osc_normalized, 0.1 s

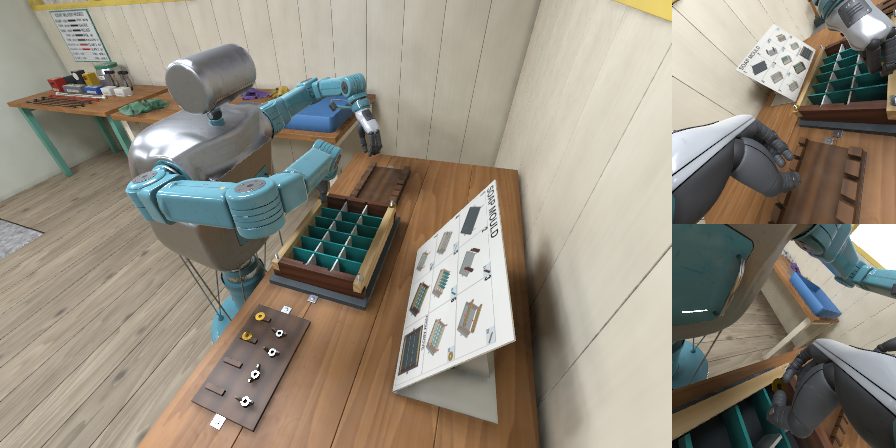R 348 101 109, 0 -1 -100, -47 88 -1, 8, tips 18 31 107, 18 62 108, 6 45 64. L 425 335 170, 0 0 -100, -82 57 0, 18, tips 15 -30 124, 21 -63 126, 4 -63 125. Base. Camera 726 -631 660, -33 71 -63, 93 37 -7

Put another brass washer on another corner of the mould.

[-0.031, 0.113, -0.007, -0.006, 0.001, 0.096, 0.92, 0.000, 0.000, 0.000, 0.000, 0.000, 0.000, 0.000, 0.000, 0.000, 0.000, 0.000, 0.000, 0.000, 0.000, 0.000, 0.62, 0.000, 0.000, 0.000, 0.000, 0.000, 0.000, 0.000, 0.000, 0.000, 0.000, 0.000, 0.000]
